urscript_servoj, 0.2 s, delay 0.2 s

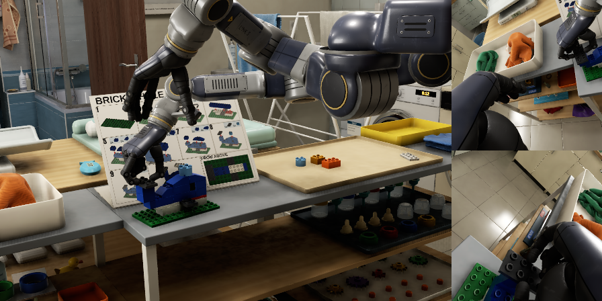R joints -19 81 -72 23 93 -57 -40, 602 198 88, 1 2 -100, 28 96 2, 16, tips 18 26 106, 18 68 108, 6 45 63, -10 43 56, -22 42 50. L joints -24 101 60 115 -75 -112 -83, 401 335 291, 0 0 -100, -100 0 0, 96, tips 15 12 123, 21 -106 124, 4 -106 125, -13 -107 122, -28 -104 102. Torso joints 578. Base. Camera -282 1101 487, 57 -79 -25, -82 -58 -3
servoj([-0.3356, 1.4140, -1.2563, 0.3995, 1.6265, -0.9952, -0.6965]) # right
rq_move(214) # right
set_thumb([0.018, 0.026, 0.106]) # right
set_index([0.018, 0.068, 0.108]) # right
set_middle([0.006, 0.045, 0.063]) # right
set_ring([-0.010, 0.043, 0.056]) # right
set_little([-0.022, 0.042, 0.050]) # right
servoj([-0.4271, 1.7675, 1.0416, 2.0045, -1.3012, -1.9512, -1.4467]) # left
rq_move(0) # left
set_thumb([0.015, 0.012, 0.123]) # left
set_index([0.021, -0.106, 0.124]) # left
set_middle([0.004, -0.106, 0.125]) # left
set_ring([-0.013, -0.107, 0.122]) # left
set_little([-0.028, -0.104, 0.102]) # left
set_torso([0.578])
set_base([0.000, 0.000, 0.0000])

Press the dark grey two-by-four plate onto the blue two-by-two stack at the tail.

servoj([-0.3375, 1.4111, -1.2558, 0.3968, 1.6261, -0.9927, -0.6980]) # right
rq_move(216) # right
set_thumb([0.018, 0.025, 0.107]) # right
set_middle([0.006, 0.045, 0.062]) # right
set_ring([-0.010, 0.043, 0.055]) # right
servoj([-0.4263, 1.7682, 1.0413, 2.0047, -1.3017, -1.9519, -1.4478]) # left
